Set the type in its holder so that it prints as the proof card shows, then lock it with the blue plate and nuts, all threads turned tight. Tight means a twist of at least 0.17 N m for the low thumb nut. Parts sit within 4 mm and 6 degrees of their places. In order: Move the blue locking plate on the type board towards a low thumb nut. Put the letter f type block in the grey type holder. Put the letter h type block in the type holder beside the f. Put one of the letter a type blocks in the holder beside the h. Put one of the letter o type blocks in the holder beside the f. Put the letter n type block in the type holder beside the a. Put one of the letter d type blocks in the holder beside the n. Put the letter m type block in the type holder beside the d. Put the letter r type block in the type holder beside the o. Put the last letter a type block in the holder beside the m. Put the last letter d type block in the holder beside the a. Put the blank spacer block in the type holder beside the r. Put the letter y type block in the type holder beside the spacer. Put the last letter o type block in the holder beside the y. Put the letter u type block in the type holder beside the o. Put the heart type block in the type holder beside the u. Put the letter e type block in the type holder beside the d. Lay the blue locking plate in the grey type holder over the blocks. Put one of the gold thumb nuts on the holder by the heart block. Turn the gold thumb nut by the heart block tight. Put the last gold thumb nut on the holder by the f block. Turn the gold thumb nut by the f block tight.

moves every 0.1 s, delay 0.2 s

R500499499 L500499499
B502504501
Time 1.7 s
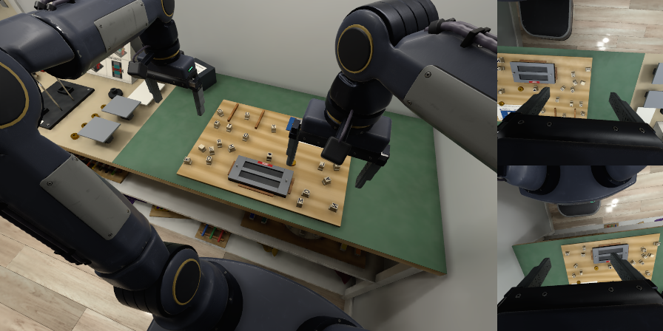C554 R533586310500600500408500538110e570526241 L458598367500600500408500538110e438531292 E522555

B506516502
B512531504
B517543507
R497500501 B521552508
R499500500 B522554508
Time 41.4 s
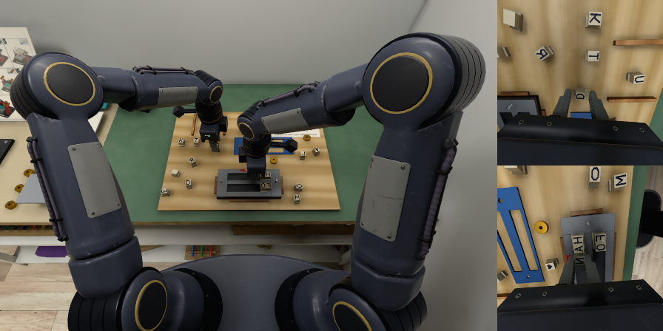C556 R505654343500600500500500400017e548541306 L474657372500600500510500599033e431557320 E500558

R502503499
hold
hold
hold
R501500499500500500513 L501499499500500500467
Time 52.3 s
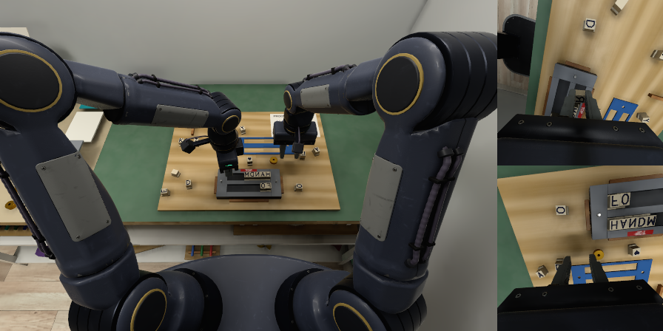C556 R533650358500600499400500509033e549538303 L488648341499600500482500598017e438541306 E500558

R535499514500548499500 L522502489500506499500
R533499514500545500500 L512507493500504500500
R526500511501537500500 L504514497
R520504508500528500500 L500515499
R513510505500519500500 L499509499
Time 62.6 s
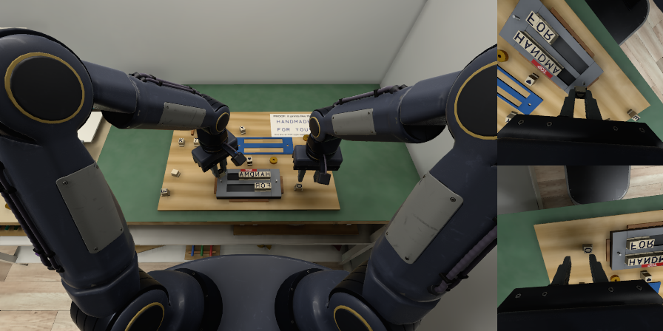C556 R543648336500600500400500504033e558530287 L480648342500600500430500429017e446535297 E500558

R500499499 L515499501500460500500e518501500
L510500501500470499500
R500499499 L507501500500480499500
L503507500500489500500
L502515499500495500500
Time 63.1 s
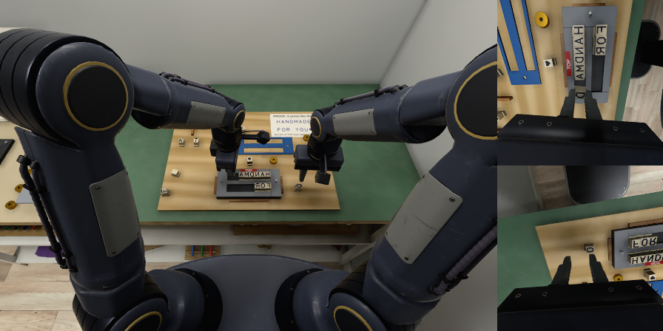C556 R543648336501600500400501506033e558530287 L488648343500600500493500400017e457535296 E500558

L500516499
L499509499
hold
hold
hold
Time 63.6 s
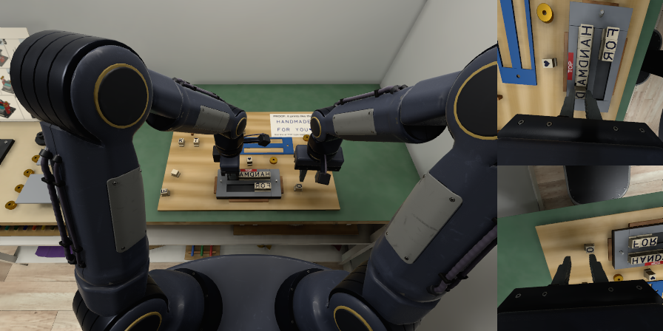C556 R543648336501600500400501506033e558530287 L488654343500600500500500400017e461537299 E500558

hold
L501500499
L503501499
L502504499
L501506499
L501505499
L502503499
hold
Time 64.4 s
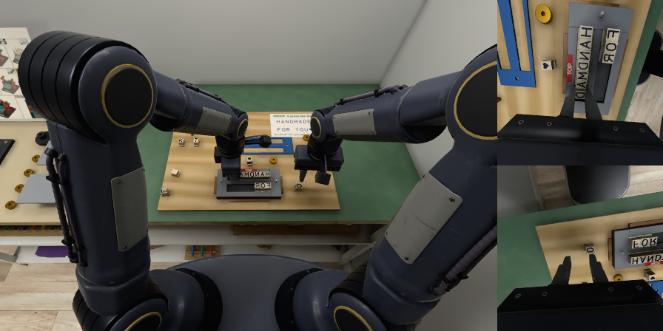C556 R543648336501600500400501506033e558530287 L489655343500600500500500400017e462537300 E500558

L500500499
L500500499
hold
L500500499500500500513
hold
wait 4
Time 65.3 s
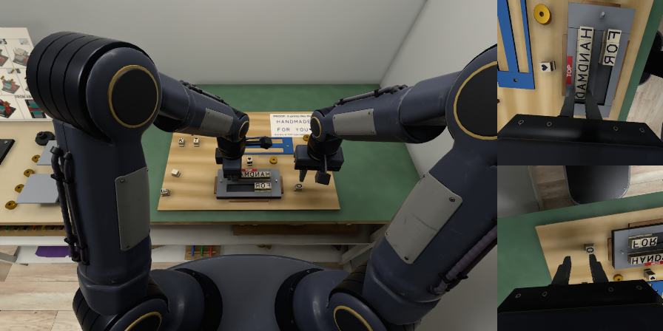C556 R543648336501600500400501506033e558530287 L490656343500600500500500400017e463538300 E500558

L500498499
L500491499
L499484500500501500500
L494483500500506500500
L486487500500514500503
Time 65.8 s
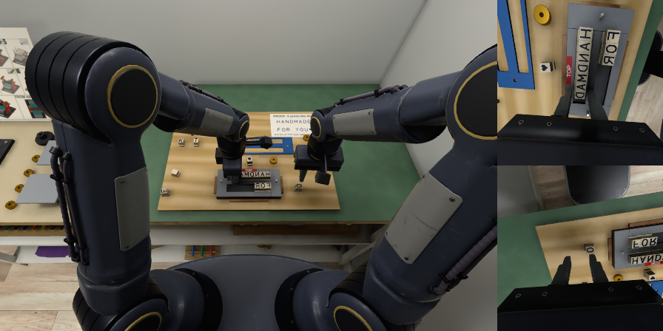C556 R543648336501600500400501506033e558530287 L490655343500600500500500400030e462537300 E500558

L474494501500529500500
L463497502500542500500
L457499503500548500500
L454500502500552500500
L455500503500552500500
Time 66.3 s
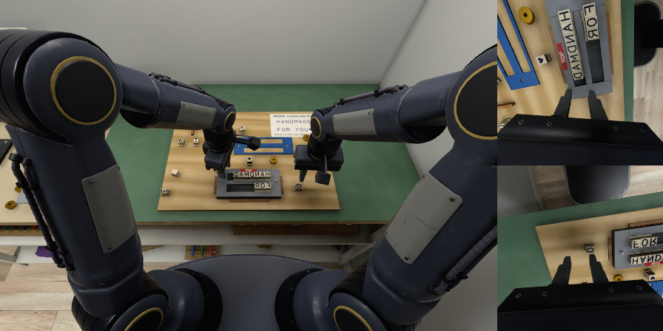C556 R543648336501600500400501506033e558530287 L481650344500600500463500407030e451535298 E500558

L454500503500553500500
L455499503500552500500
L456499502500552500500
L462500502500545500500
L469501502501537500500
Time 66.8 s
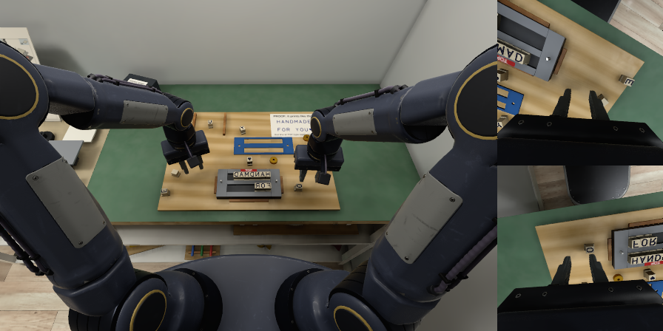C556 R543648336501600500400501506033e558530287 L457650346501600500404500473033e432536296 E500558

L479507501501526501500
L487512500500516501500
L494510499500507500500
L498503499500502500500
L500499499
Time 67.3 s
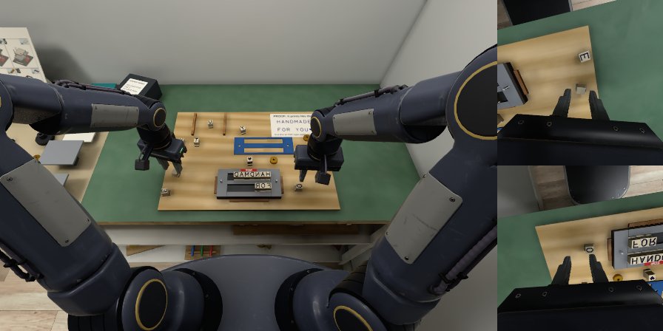C556 R543648336501600500400501506033e558530287 L443653347500600500405500530033e423539295 E500558

hold
L501501499
L502507499
L502512499
L502513499
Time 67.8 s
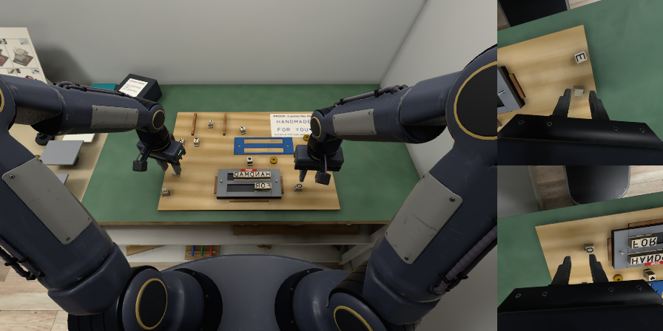C556 R543648336501600500400501506033e558530287 L443654347500600500405500532033e423539296 E500558

L501510499
hold
hold
hold
L500500499500500500467
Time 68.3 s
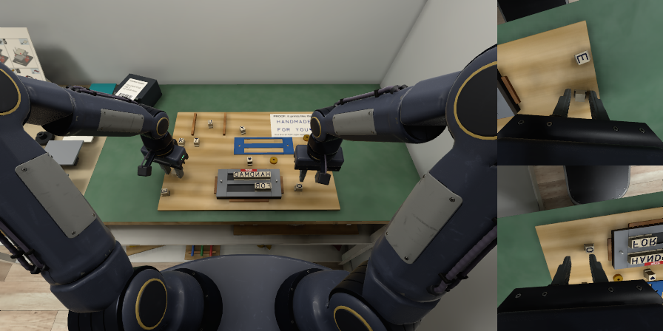C556 R543648336501600500400501506033e558530287 L443659347500600500405500532033e423541300 E500558

hold
hold
hold
L501499499
hold
hold
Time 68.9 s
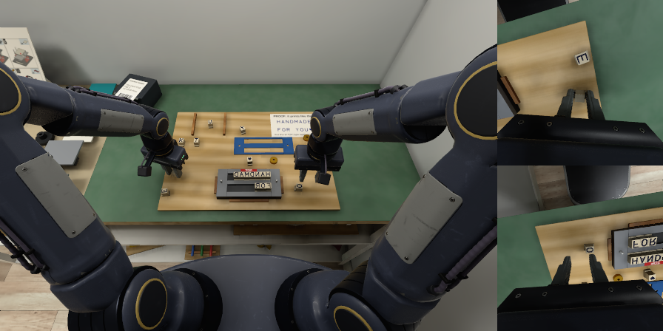C556 R543648336501600500400501506033e558530287 L443659347500600500405500532017e423541300 E500558

hold
L500492499
L500480499
L504472499500502500500
L510473497500507500500
L523482494500514500500
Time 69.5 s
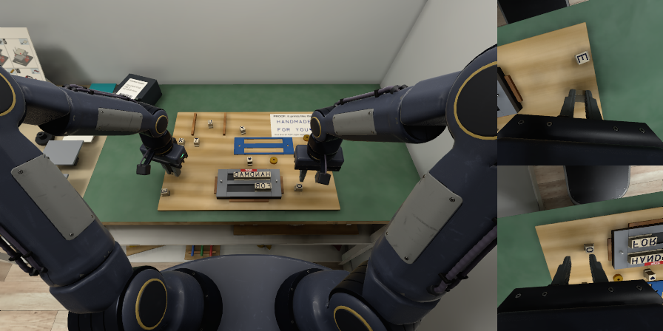C556 R543648336501600500400501506033e558530287 L443656347500600500405500532017e423540297 E500558

L538491491500524500500
L549497488500530500500
L554500487500533500500
L555500486500534500500
L554499487500534500500
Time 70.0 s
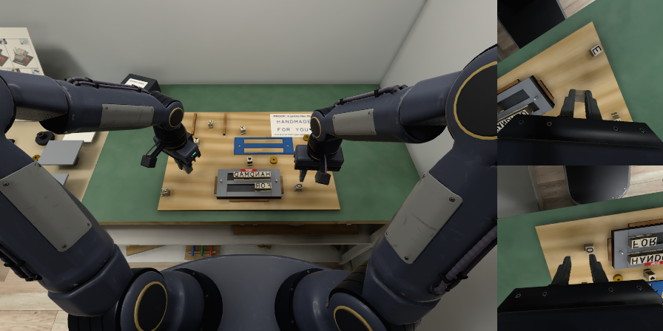C556 R543648336501600500400501506033e558530287 L457648344500600500419500559017e426537295 E500558

L554499487500534499500e517507518
L555499487500534499500e519509520
L550500487500531499500
L543499489500527500500
L532500492500520500500
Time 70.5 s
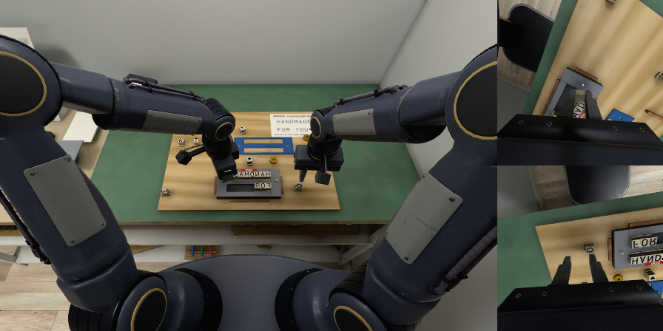C556 R543648336501600500400501506033e558530287 L485648337500600500468500595017e435540303 E500558

L521501494500513500500
L511507497500507499500
L504515498
L500516499
hold
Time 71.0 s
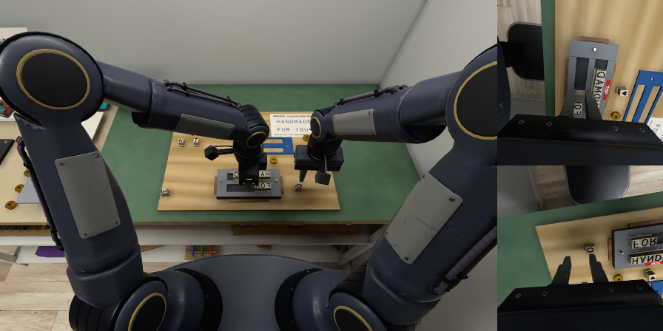C556 R543648336501600500400501506033e558530287 L500649334500600500500500600017e443543309 E500558

hold
hold
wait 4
L501501499
L502502499
L502505499
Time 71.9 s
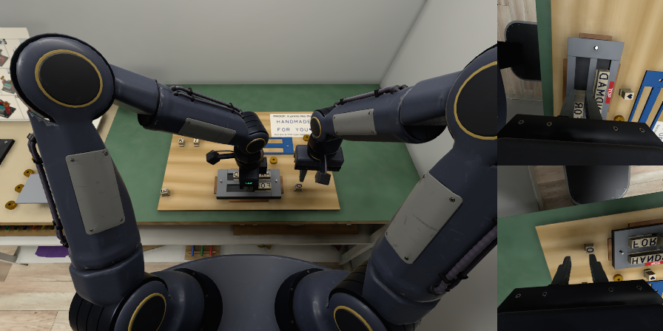C556 R543648336501600500400501506033e558530287 L500654334500600500500500600017e445545311 E500558

L501506499501500500500
L501506499
L502503499
hold
hold
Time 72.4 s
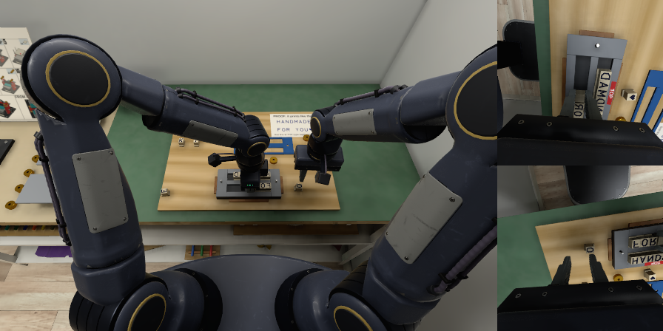C556 R543648336501600500400501506033e558530287 L501656333500600500500500600017e446546312 E500558

hold
L500500499500500500513
hold
hold
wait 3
L499495499
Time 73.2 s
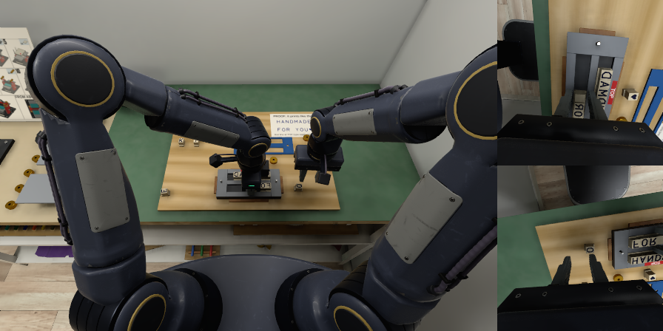C556 R543648336501600500400501506033e558530287 L502657333500600500500500600030e447546312 E500558

L499486499
L499482503
L499484510500499500503
R496502499 L497491522500496500500
R491506499 L495496537500494500500
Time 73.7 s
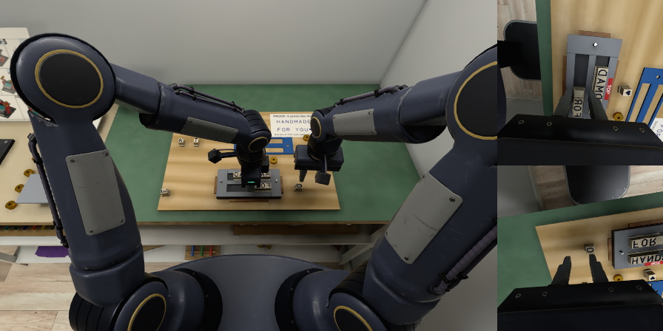C556 R543648336501600500400501506033e558530287 L502652335500600500500500600030e445544311 E500558

R487511499 L492499548500492500500
R488514500 L492500552500492500500
R492512499 L492500553500492500500
L492500553500492500500
R499501499 L492499554501491500500
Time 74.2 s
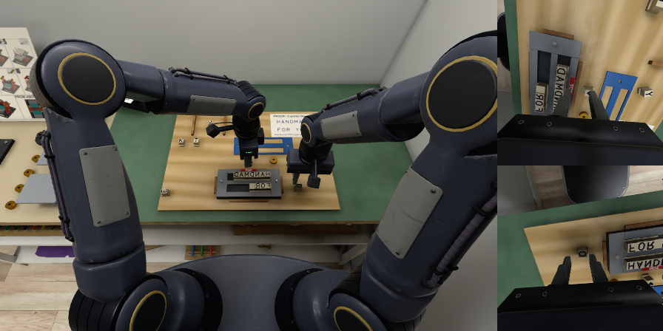C556 R539653336501600500400501506033e554532291 L499650356500600500488500599033e445549316 E500558

L493499554501491500500
L493500549501492500500
R500499499 L494501541501494500500
L496504530501495500500
L498509519
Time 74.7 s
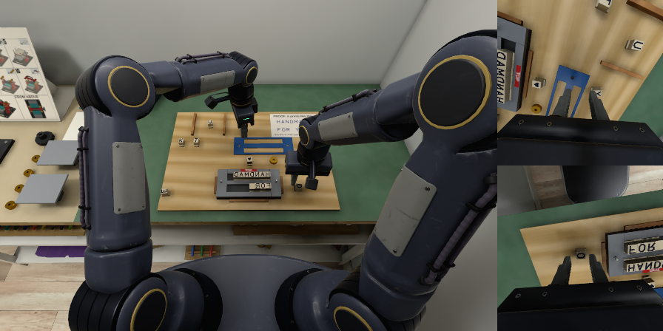C556 R538654335501600500400501506033e553532292 L495650383500600500473501596033e448562326 E500558

L498511510501498500500
L499506504
hold
hold
hold
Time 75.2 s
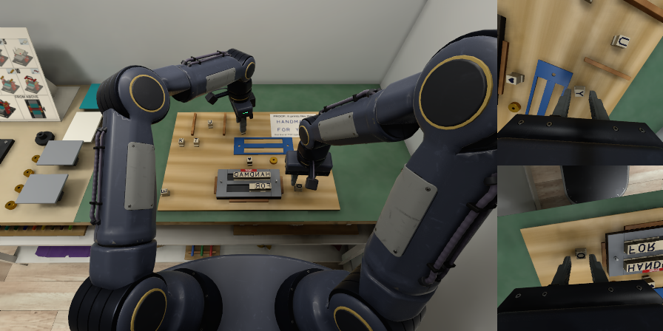C556 R538654335501600500400501506033e553532292 L494654391501600500470500595033e451569330 E500558

L500506498500498500500
L500512498500496500500e499508504
L500514498
L500510499
hold
hold
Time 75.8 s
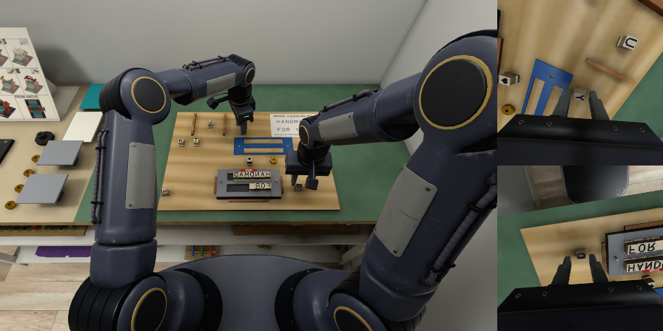C556 R538654335501600500400501506033e553532292 L494658391500600500466500594033e451571331 E500558

hold
L500499499500500500467
hold
hold
hold
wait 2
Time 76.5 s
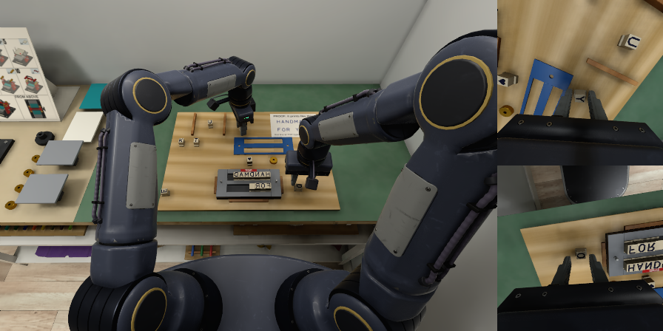C556 R538654335501600500400501506033e553532292 L494659391500600500466500594022e451571331 E500558

L499497499
L499486499
L500475498
L501471492500501500500
L500476483500502500500
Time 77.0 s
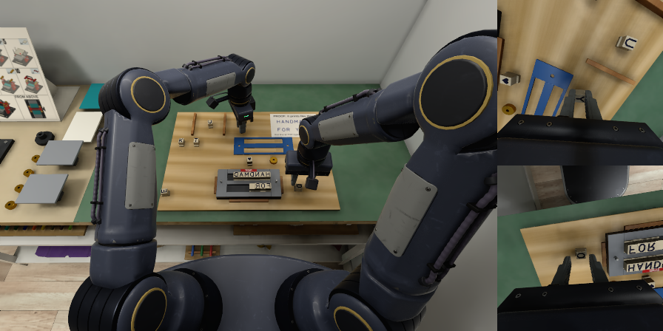C556 R538654335501600500400501506033e553532291 L494656390500600500466500594017e451571331 E500558

L501486469500505500500
L502495456500508500500
L502499447499509500500
L502499444499509500500
L502499443500510500500
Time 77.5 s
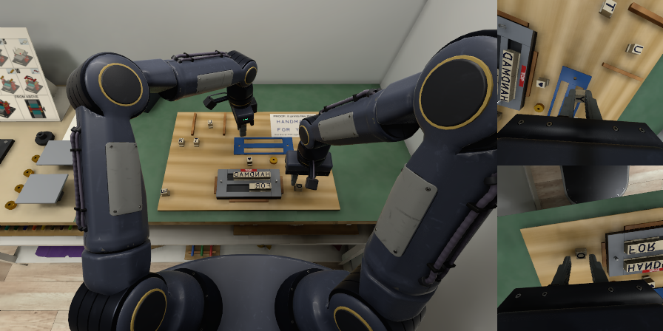C556 R538654335501600500400501506033e553532292 L495648377500600501474499597017e447559324 E500558

L503499443500510500500
L503499445499510500500
L502499447499509500500e493485484
L501499454500508500500e494488486
L501499462500506500500
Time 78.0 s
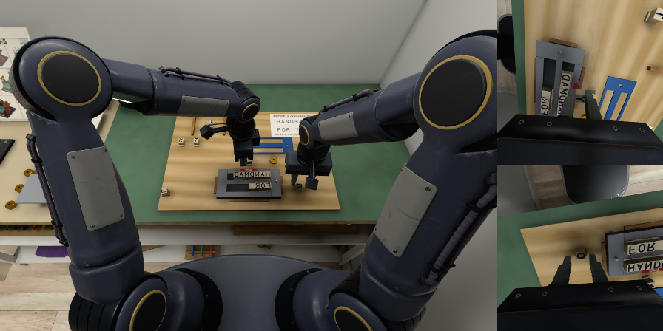C556 R538654336501600500400501506033e553532292 L496648348500600500491500600017e442547313 E500558

L501501473499505500500
L501503483
L501510493
L500517497
L500514498
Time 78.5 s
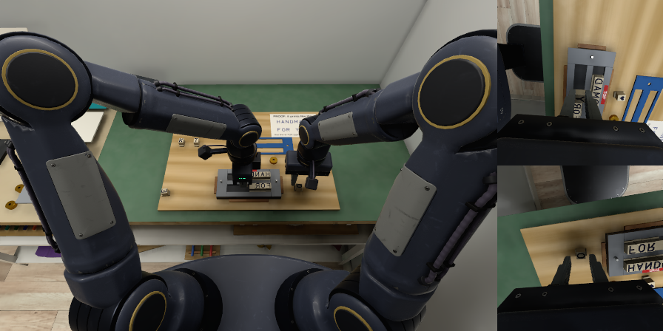C556 R538654336501600500400501506033e553532292 L496649334500600500500500600017e440542308 E500558

hold
hold
hold
R499506499 L501500500500501500500
R498513499 L503502500
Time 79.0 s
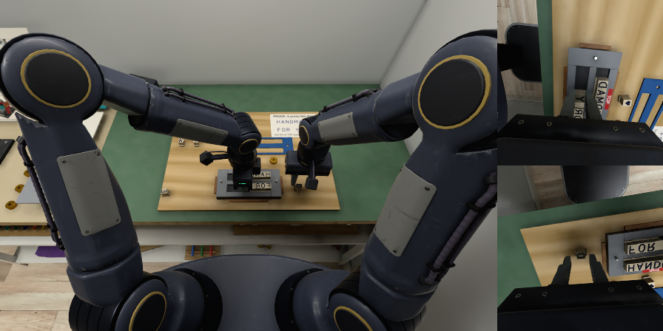C556 R538654336501600500400501506033e553532292 L497654333500600500500500600017e442544310 E500558

R498514499 L503504500
R499509500 L501506500
R500504499 L501505499
L502505499
hold
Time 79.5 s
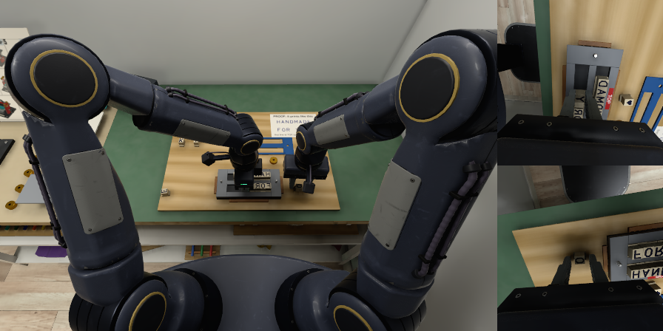C556 R538659336501600500400501506033e551534296 L497655334500600500500500600017e443545311 E500558

L501500499501500500500
hold
hold
R500500500500500500467 L500499499500500500513
hold
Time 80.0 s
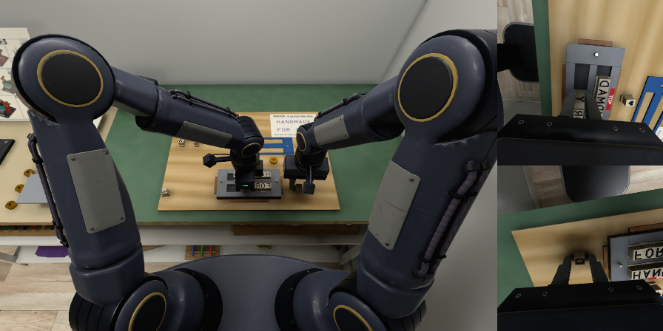C556 R538660336501600500400501506033e551534296 L498656334500600500500500600017e444545312 E500558

hold
hold
hold
L500500500
hold
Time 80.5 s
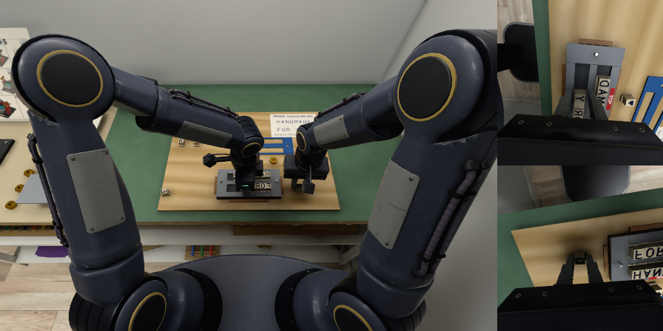C556 R538660336501600500400501506018e551534297 L498656333500600500500500600030e444545311 E500558

R500499499
L500498499
L500491499
R500497499 L499484500500500500503
R500486499 L496484505
R499475499501499500500 L492488513
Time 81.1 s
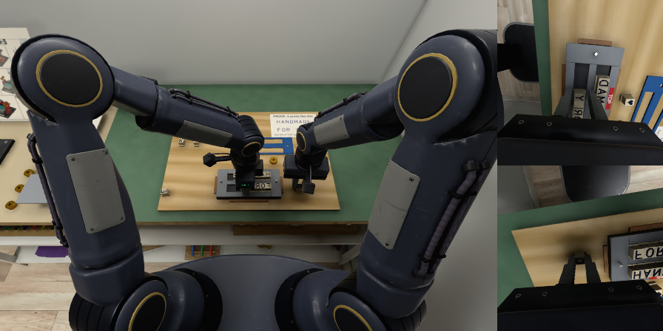C556 R538660336501600500400501506017e551534296 L498655334500600500501500600030e444545311 E500558

R494472499501495500500 L485493527500498500500
R487477498500488500500 L479497541500497500500
R476488498499476500500 L475500548500497500500
R466495498499464500500 L473500551500497500500
R459499497500458500500 L473500550500497500500
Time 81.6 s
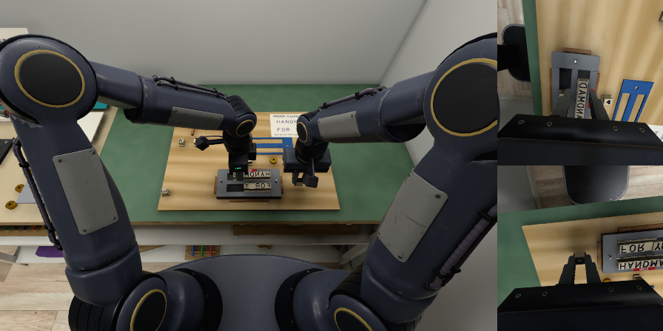C556 R535650336500600500400500498017e554531289 L493650344500600500498500600033e439545311 E500558

R457500497500455500500 L473500551501497500500
R456500497500455501500 L474500551501497500500
R457500497500455501500 L474499550501497500500
R457499497500455500500 L474499551500497501500
R458499497500456500500e483509513 L474499550500497501500
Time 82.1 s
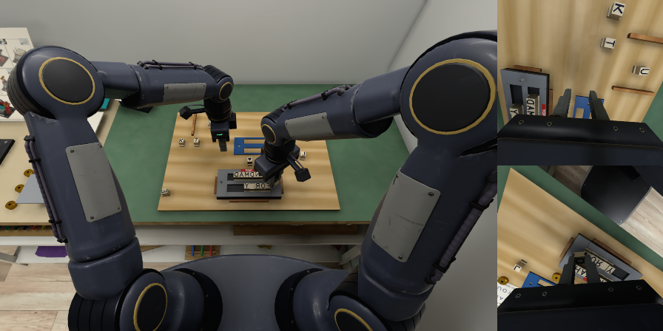C556 R516649335501600500426500433017e550533293 L479650371501600500493500600033e434554318 E500558

R464500497500463500500 L478501542501497500500
R470500497500469501500 L482502534
R480501497500478501500 L488507523501499500500
R488503498500486501500 L494511515
R495510499500494500500 L498509506
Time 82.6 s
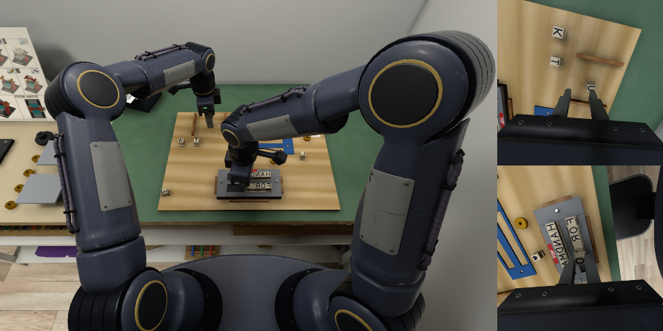C556 R496649333501600500487500401017e542537299 L467650394500600500488500599033e435566327 E500558

R499516499
R501513499 L500499499
R501505499
hold
hold
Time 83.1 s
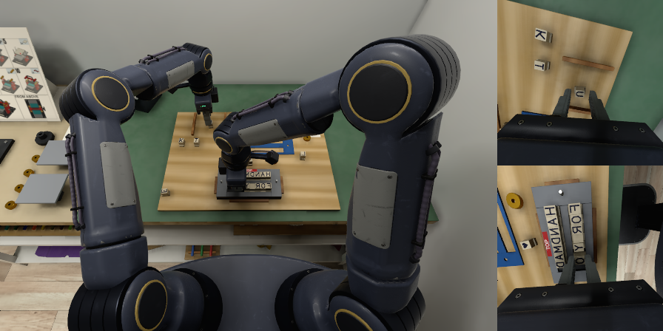C556 R493654333500600500500500400017e539539303 L466654398500600500488500599033e436571329 E500558

hold
hold
L501499499
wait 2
R501500499 L501506499500499500500
R502501499 L502512498
R503504499 L501514498
R502506499 L501510499
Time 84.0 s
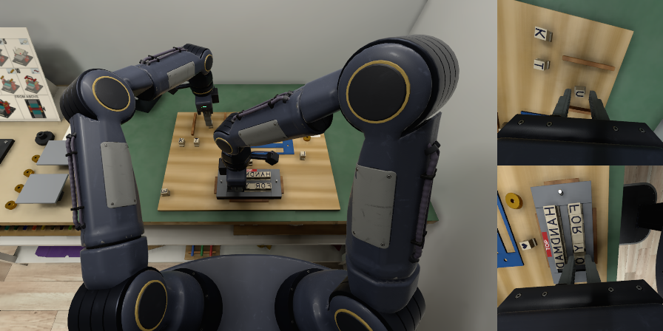C556 R493654333500600500500500400017e539540303 L466655398500600500487500599033e436571330 E500558

R502505499 L500505499
R502503499
R502501499
hold
hold
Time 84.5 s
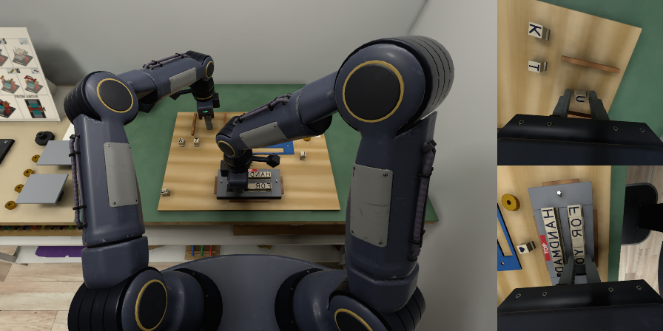C556 R494656333500600500500500400017e539540304 L466659398500600500487500599033e436573331 E500558

R501500499500500500513 L501499499500500500467
hold
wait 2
L500499499
R500499500
R500498500 L500497499
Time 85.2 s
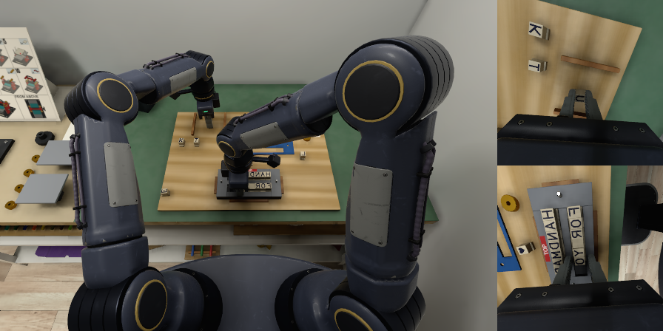C556 R494657333500600500500500400030e539540304 L466659398500600500487500599017e436573331 E500558

R500491499 L500486499
R501484500 L501474498
R505483504500499500497 L504471491
R512488510500498500500 L507476482500501500500e494482489
R523494521500497500500 L513487465500502500500e491477485
